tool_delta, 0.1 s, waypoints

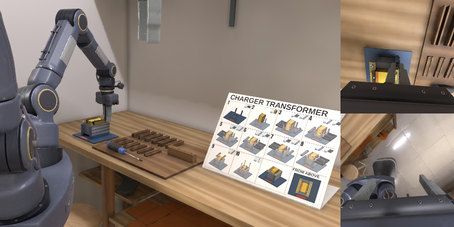R -39 12 614, 0 100 0, 20 0 -98, 110. L -276 408 1476, 0 100 -1, 74 -1 -67, 8. Base. Camera 493, 1 25 97, 100 -3 0

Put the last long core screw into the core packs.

R500500500500500500500 L500499502500500500509 B500500500
